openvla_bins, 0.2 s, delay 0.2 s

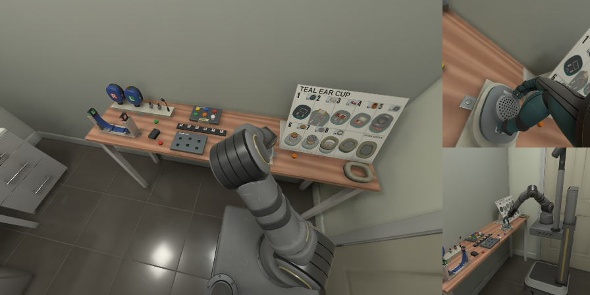R 200 -7 797, 0 55 83, 56 -69 46, 60, tips 13 2 105, 20 75 106, 6 75 105. Base. Camera 1475, 0 -55 -83

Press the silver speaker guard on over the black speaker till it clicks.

128 127 127 128 128 128 126 128 135 128 128 121 128 128 120 128 128 128 128
